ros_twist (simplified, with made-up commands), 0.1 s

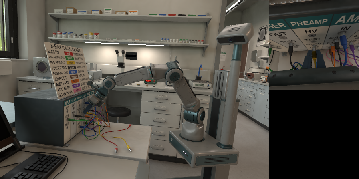R 755 8 139, 57 -21 -80, -35 -94 0, 11. Base. Camera 711 1079 439, -21 -97 -15, -98 21 6

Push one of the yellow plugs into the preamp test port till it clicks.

twist: {linear: {x: 0.035, y: -0.007, z: 0.010}, angular: {x: 0.00, y: 0.00, z: 0.00}}
gripper: {position: 0.000}
cmd_vel: {linear: {x: 0.000, y: 0.000}, angular: {z: 0.00}}
